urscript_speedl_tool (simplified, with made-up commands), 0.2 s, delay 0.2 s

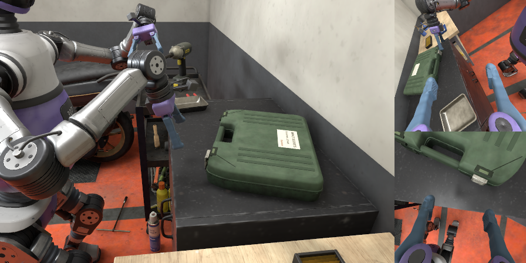R -45 373 701, 33 93 17, 0 18 -98, 100. L -185 243 1061, 11 55 -83, -97 26 4, 100. Camera 485, 1 47 88, 100 -2 0

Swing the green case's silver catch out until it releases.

right: speedl(in_tool([0.033, 0.027, 0.030, -0.34, 0.11, 0.19]), a=5)
right: rq_move(0)
left: speedl(in_tool([0.000, 0.000, 0.000, 0.00, 0.00, 0.00]), a=5)
left: rq_move(0)
